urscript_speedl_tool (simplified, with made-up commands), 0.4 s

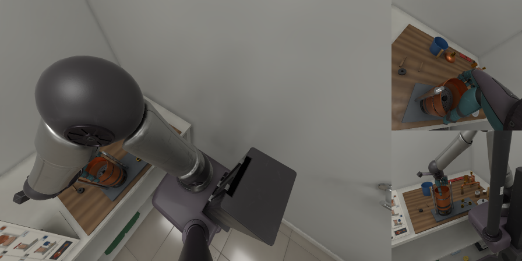R -424 567 154, 7 100 2, -52 2 86, 93, tips 14 -9 124, 21 99 125, 4 100 125, -13 96 121, -28 94 108. Base. Camera 1547, 0 86 51, 100 0 0

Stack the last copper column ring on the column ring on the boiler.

speedl(in_tool([0.000, 0.001, 0.024, 0.00, 0.00, 0.00]), a=5)
rq_move(48)
set_thumb([-0.004, -0.003, 0.000])
set_index([0.000, 0.000, 0.000])
set_middle([0.000, 0.000, 0.000])
set_ring([0.000, 0.000, 0.000])
set_little([0.000, 0.000, 0.000])
set_base([0.000, 0.000, 0.000])
